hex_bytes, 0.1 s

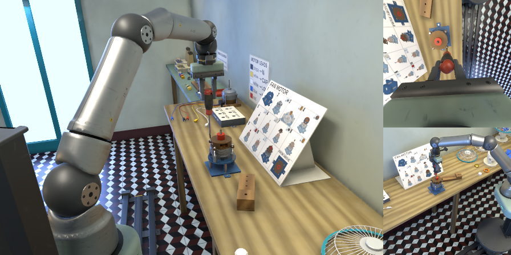R 39 325 1093, 0 100 0, -99 0 -16, 31. Base. Camera 610, -2 38 93, 100 7 0

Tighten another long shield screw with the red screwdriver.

8008008007FF80354ECDC800800800
